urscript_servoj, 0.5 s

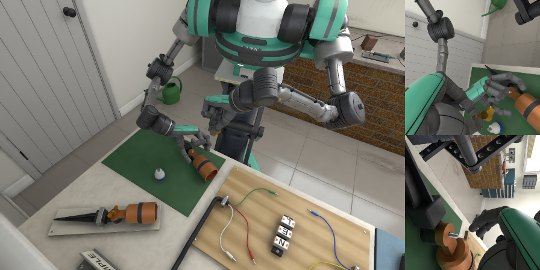R joints 22 33 -25 96 93 -89 -136, 409 -89 885, 34 61 -72, -86 51 3, 69, tips 15 5 124, 23 89 125, 6 89 125, -10 41 67, -21 39 59. L joints 59 21 -48 98 89 -90 -84, 431 -38 1050, 31 -29 -91, 75 66 5, 0, tips 15 -40 124, 16 -54 126, 6 -45 63, -10 -43 56, -22 -42 51. Torso joints 314. Base. Camera 857 70 1481, -66 -21 -72, -33 94 3
servoj([0.3809, 0.5817, -0.4338, 1.6797, 1.6289, -1.5551, -2.3679]) # right
rq_move(72) # right
set_thumb([0.015, 0.005, 0.124]) # right
set_index([0.023, 0.089, 0.125]) # right
set_middle([0.006, 0.089, 0.125]) # right
set_ring([-0.010, 0.041, 0.067]) # right
set_little([-0.021, 0.039, 0.059]) # right
servoj([1.0377, 0.3725, -0.8303, 1.7066, 1.5619, -1.5737, -1.4609]) # left
rq_move(255) # left
set_thumb([0.015, -0.040, 0.124]) # left
set_index([0.016, -0.054, 0.126]) # left
set_middle([0.006, -0.045, 0.063]) # left
set_ring([-0.010, -0.043, 0.056]) # left
set_little([-0.022, -0.042, 0.051]) # left
set_torso([0.314])
set_base([0.000, 0.000, 0.0000])

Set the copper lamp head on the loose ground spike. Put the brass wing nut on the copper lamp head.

servoj([-0.0543, 0.8217, -0.0798, 1.9715, 1.8302, -1.4322, -2.5040]) # right
rq_move(121) # right
set_thumb([0.015, 0.014, 0.124]) # right
set_index([0.023, 0.079, 0.125]) # right
set_middle([0.006, 0.080, 0.125]) # right
set_ring([-0.010, 0.040, 0.066]) # right
set_little([-0.021, 0.040, 0.059]) # right
servoj([0.9957, 0.2822, -0.9109, 1.6061, 1.4965, -1.5164, -1.2989]) # left
set_thumb([0.018, -0.052, 0.120]) # left
set_index([0.018, -0.041, 0.121]) # left
set_middle([0.006, -0.045, 0.064]) # left
set_little([-0.021, -0.042, 0.051]) # left
set_base([0.000, 0.000, 0.0003])
